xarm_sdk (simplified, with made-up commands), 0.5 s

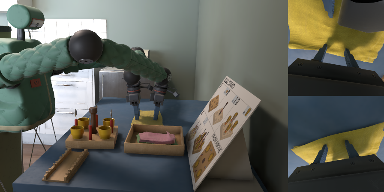R 767 51 15, -14 -3 -99, 16 -99 1, 56. L 675 36 15, 14 3 -99, 17 -99 0, 55. Base. Camera 994 -1276 419, -21 95 -22, 98 22 2
right.set_servo_cartesian([767.1, 51.5, 14.9, 179.6, 7.9, 9.4])
right.set_gripper_position(430)
left.set_servo_cartesian([675.4, 36.4, 14.8, -179.9, -8.2, 9.8])
left.set_gripper_position(427)
base.move(0.0, 0.0, 0.0)

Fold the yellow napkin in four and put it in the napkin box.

right.set_servo_cartesian([765.7, 51.3, 11.5, 179.8, 8.2, 9.4])
right.set_gripper_position(431)
left.set_servo_cartesian([676.2, 36.2, 10.4, -179.9, -8.1, 9.8])
